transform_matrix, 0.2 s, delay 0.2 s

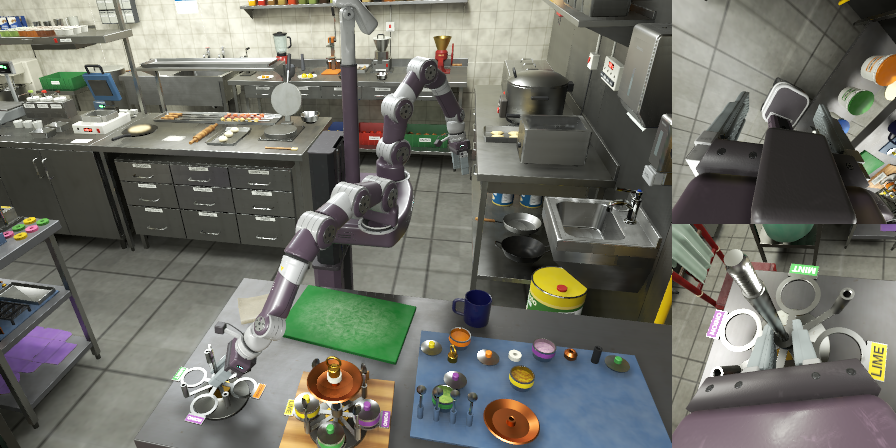R -290 -729 80, -68 -23 -69, -32 95 0, 26. L 316 386 234, 19 -10 -98, 32 -93 16, 94. Base. Camera 275 -1512 1041, -23 84 -50, 97 23 -5
right matrix: -0.657 -0.323 -0.681 -0.290 -0.226 0.946 -0.231 -0.729 0.719 0.002 -0.695 0.080; gripper: 0.026
left matrix: 0.928 0.324 0.186 0.316 0.346 -0.932 -0.105 0.386 0.139 0.162 -0.977 0.234; gripper: 0.094
base: 0.000 0.000 0.000

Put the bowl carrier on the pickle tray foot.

right matrix: -0.656 -0.325 -0.682 -0.289 -0.227 0.946 -0.233 -0.728 0.720 0.002 -0.694 0.068; gripper: 0.000
left matrix: 0.928 0.323 0.187 0.316 0.346 -0.932 -0.104 0.386 0.141 0.161 -0.977 0.234
